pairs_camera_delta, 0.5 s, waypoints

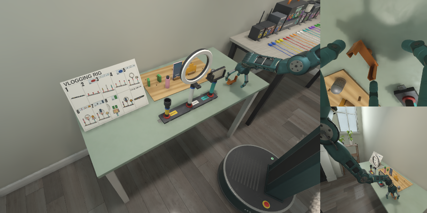R 533 -189 1204, -6 55 83, -53 69 -50, 109, tips 0 -63 152, 54 31 153, -55 32 152. Base. Camera 846, 0 -65 -76

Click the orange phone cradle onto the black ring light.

position x=+0 y=+6 z=+7 rotation rx=+0.1 ry=+0.0 rz=+0.1 grip=-9 thumb thumb_x=+0 thumb_y=+9 thumb_z=+0 index index_x=-4 index_y=-2 index_z=+0 middle middle_x=+6 middle_y=-4 middle_z=+0 | base forward=-1 left=+0 turn_left=+0.0
